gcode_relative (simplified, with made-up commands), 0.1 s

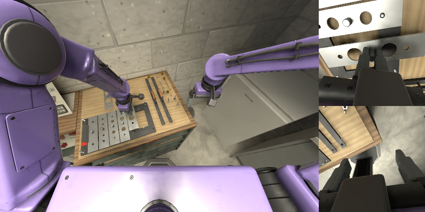R 406 -196 197, 0 0 -100, 0 -100 0, 94. L 429 175 73, 1 0 -100, 100 -3 1, 14. Base. Head 0 58. Camera 119 0 631, 53 0 -85, 0 -100 0

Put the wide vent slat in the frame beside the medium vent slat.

T2 G91 G1 X-5.3 Y-1.6 Z-3.2 A0.0 B0.0 C0.0 S0.3
